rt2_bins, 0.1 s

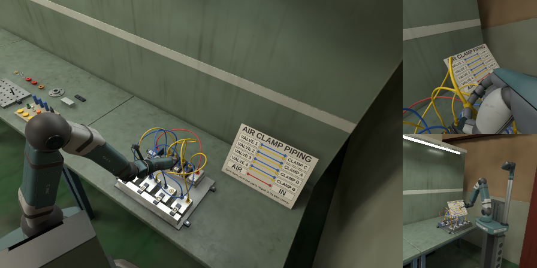R 135 -503 274, 59 -57 -58, -66 -75 6, 2, tips 18 34 106, 19 57 108, 6 45 62. Base. Camera -505 -118 1156, 54 -48 -70, -59 -80 9

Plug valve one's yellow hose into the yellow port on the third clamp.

0 123 127 111 133 134 129 255 129 130 127 129 126 127 128 128 128 128 128 128
